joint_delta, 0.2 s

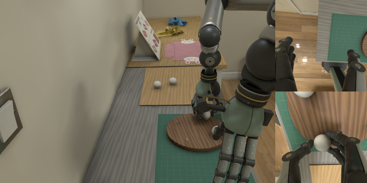R joints 92 28 -108 111 -73 -5 168, 454 -107 49, 1 0 -100, 100 6 1, 37, tips 0 -25 145, 23 19 146, 0 29 147, -23 19 145. L joints 140 65 -135 125 -71 5 -125, 485 346 221, 26 -1 -97, 0 -100 1, 126, tips 0 76 145, 23 -74 147, 0 -74 147, -23 -74 147. Torso joints 726. Base. Camera 599 802 617, 12 -88 -45, -99 -10 -7

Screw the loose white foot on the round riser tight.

R500502501502501500498501t500499500i500501500m500501500r500501500 B500500500
